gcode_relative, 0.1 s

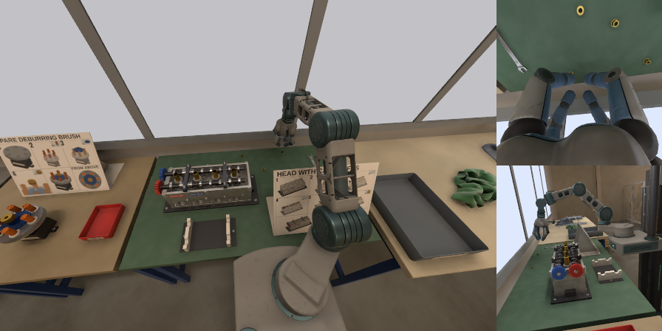R 689 -99 153, 18 -3 -98, 81 58 13, 29, tips 0 -24 157, 25 0 157, 0 24 157, -24 0 157. Base. Head -6 49. Camera 18 155 743, 66 -7 -75, -10 -99 0

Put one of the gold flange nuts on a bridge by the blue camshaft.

G91 G1 X5.8 Y-8.6 Z-4.9 A0.4 B2.3 C-0.6 S29.0
